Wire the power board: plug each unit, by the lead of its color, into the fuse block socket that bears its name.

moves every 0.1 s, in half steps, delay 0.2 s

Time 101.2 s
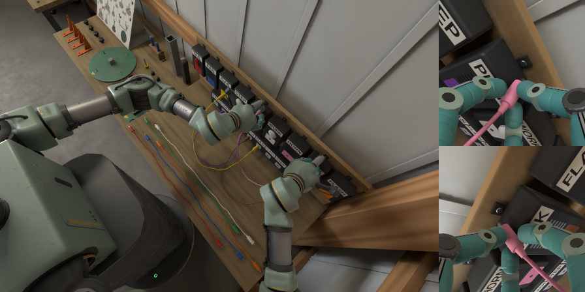C566 R574659306568548555463588470015t500485645i515507645m486506646e523645206 L534658354567547558536412531015t500515646i514494645m486494645e437641359

Rt500503499 Lm501500500
hold
Rt500498501i498500501m502500501 Lt500501500i498500501m502499501
Rt500497501i497500501m503500501 Lt500502501i497500501m503500501
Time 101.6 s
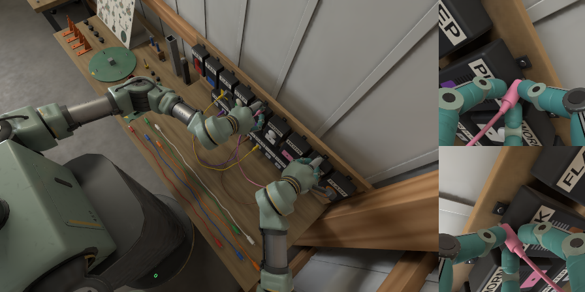C566 R573659306570545556465589472015t500485645i515507645m487506646e523646205 L534658354567545559534411529014t500515646i513494646m486494645e437642359

Li497501501
Ri499501500m500501500 Lt500495498i494502497m506502497
Rt500512495i486493492m514494492 Lt500482491i480510486m519509487
Rt500523487i473485480m526486480 Lt500473483i469517473m530516474
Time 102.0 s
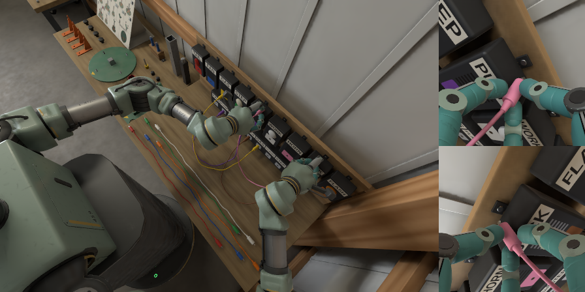C566 R573659306569545556465589472015t500482646i514507647m488505646e523646205 L534659353567545559534411530013t500517646i512494647m487495646e437642359

Rt500530481i466480470m534482470 Lt500471480i467518470m532517471
Ri468481471m532483471 Lt500472482i468517472m532517473
Rt500527482m532484472 L496498499t500473482
R496496499 L496496499t500474483
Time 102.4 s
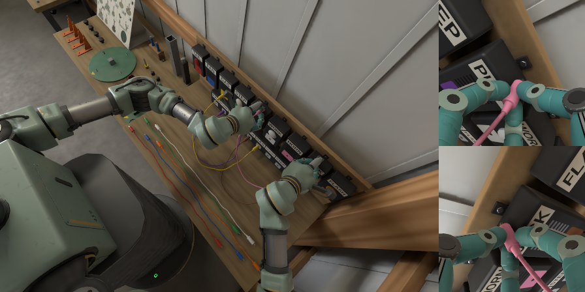C566 R574659306569545556465589472009t500486645i511506645m490503644e523646205 L534658354567545559534411529008t500513645i510495645m489496644e437642359

R494492498 L496494499
R487486493 L491486495498500499500
R474480484502500501500 L484480486497500497500
R451484465507500505500 L471480468494500494500
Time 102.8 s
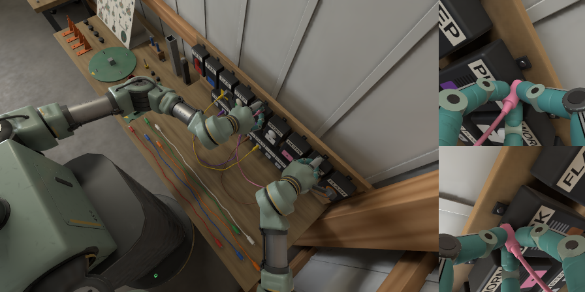C566 R573659306569545556465589472008t500487645i511506645m491504644e523645205 L534658354567546559534411530008t500513645i510495645m489496644e437641359

R428496451511500506500 L463490449489500490500
R417528447514500509500 L465500430485500484500
R415556453516500510500 L478510420481500481500
R420582461516500510500 L502522416481500481500
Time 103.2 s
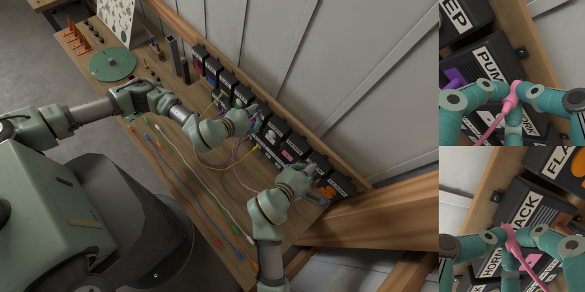C566 R564658299568545558462589476008t500486645i511506645m491504644e521645196 L530656346570545556530411535008t500513644i510495645m489496644e437645358

R424596469517500510500 L523534417480500480500
R435604475517498510500 L540540417480500480500
R445608480517498510500i469480472 L545542416480500478500
R467610492516498510500 L547542415480500478500
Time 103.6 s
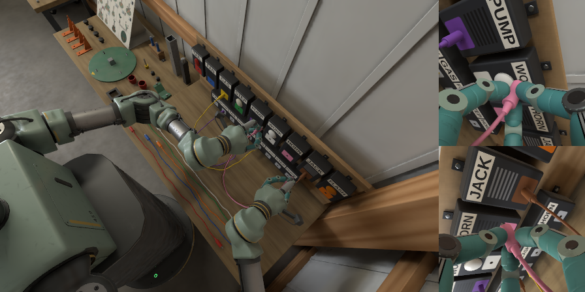C566 R551674293565543563456589485008t500487645i511506645m491504644e515652186 L533661332575543551519413545008t500513644i510495645m489496644e440652350

R484614503516500510500 L547542417480502478500
R503618514516500510500 L545542423480502480500
R519618519516500510500 L543542433481502481500
R529602525514500507500i467482471m532483471 L538542452486500486500
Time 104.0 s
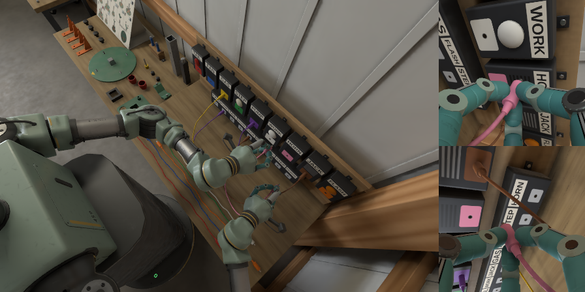C566 R548693293563540567451587493008t500486645i511505645m491504644e509662184 L542669318580539546509416554008t500513644i510495645m489496644e444656339

R534582529511500506500 L533542472491500490500
R540560536 L529542496494500494500e508496477
R543544539504500501500 L526544509496502494500e507494487
R543530539502500501500 L521540518
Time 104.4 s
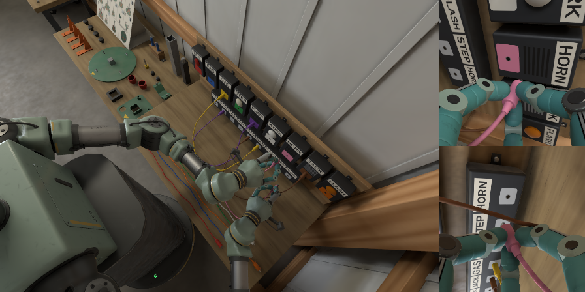C566 R554709298561538570448585499008t500486645i511506645m491504644e505671189 L549677312582536544503420560008t500513644i510495645m489496644e446657331

R538520535 L517534517
R525510524 L509518512498500499500
L502508505
hold
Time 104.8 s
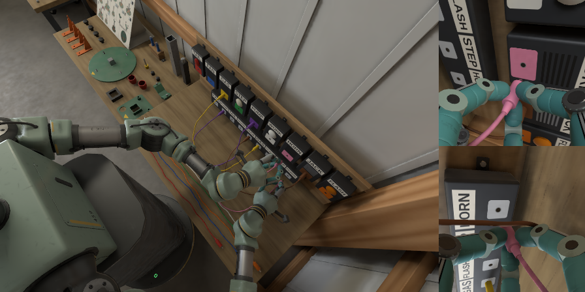C566 R561714304561538570447585500008t500486645i511506645m491504644e506674197 L552683314583535543502421561008t500513644i510495645m489496644e446657330

L496496499
hold
hold
hold
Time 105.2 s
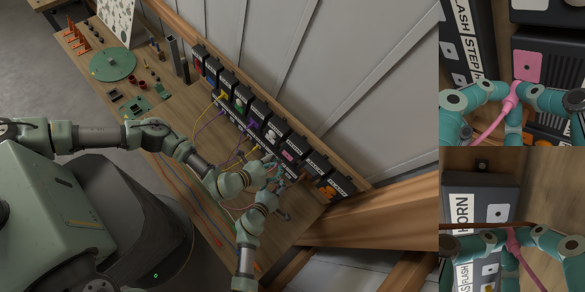C566 R561714304561538570447585500008t500486645i511506645m491504644e507674197 L553684314583535543502421561008t500513644i510495645m489496644e446657330

hold
L496496501
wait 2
R507496509497494503500 L509496512499498502500
R517496517496490505500 L520496522497496501500i469518472
R524494521496490505500 L526494528497496501500
R523496519 L523496525497496501500
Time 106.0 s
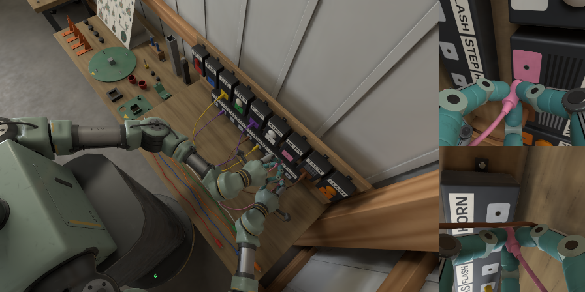C566 R562714305559539570447584498008t500486645i511506645m491504644e508672199 L553684315583536543502421561008t500513644i510495645m489496644e447656330

R521496518 L517496523
R517496517 L512496519
R515498518 L512496521
R518496521 L515498524
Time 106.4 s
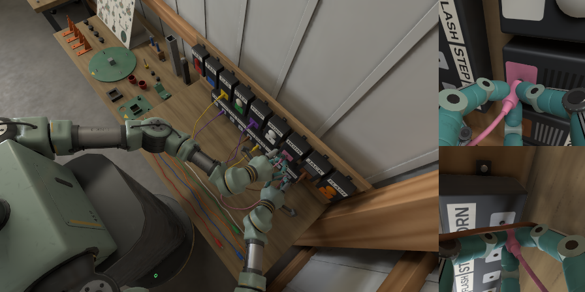C566 R566714308556541572445584495008t500487644i511506645m491504644e511669202 L558683319582537544502422562008t500513644i510495645m489495644e448654328

L515498524
R514498515
R510496512500500500500
Lt500476484i468519471m531519472
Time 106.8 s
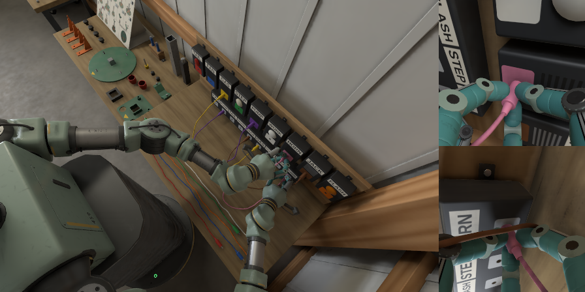C566 R567714309556541572445583495008t500488644i511507645m491504644e512669204 L559683320582537544502422563008t500512644i511494645m490494644e449653327

hold
hold
R502496505 L499498508
R496496499t500524485i468481472m532483472 L496496501t500482489i474516480m525515481
R496496499t500517490i476485481m523487481 L494496500t500494497i490506495m509506495
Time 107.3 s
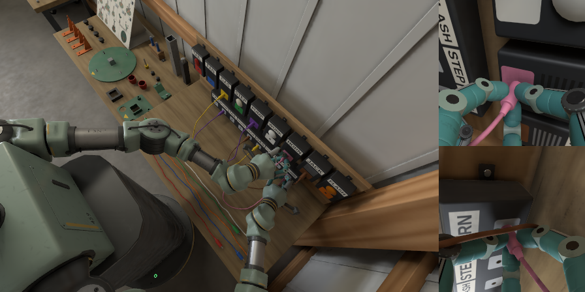C566 R567714309556541572445583495008t500488643i511507645m491505644e512669204 L559683320582537544502422563008t500512644i511494645m490494644e449653327

Rt500502499i494495496m505498496 Lt500501500i500499500m500499500
Rt500491502i508504501m491506501 Lt500501500i501499500m499499500
Rt500489503i510505502m489507502 Lt500502500i502499500m498499500
Rt500489503i510505502m489508503 Lt500504500i503499500m498499500
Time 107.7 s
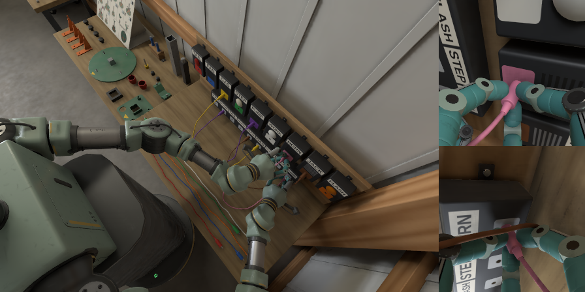C566 R567714309556541572445583495010t500486644i511507645m489505644e512669203 L559683320582537544502422563012t500514645i512493646m488493645e449653328

Rt500494502i509505502m494504502 Lt500508501i507496500m495496500
Rt500494502m499501501 Li506496501m493495501
Rt500494502 Lt500505502m495497502
Rt500494502
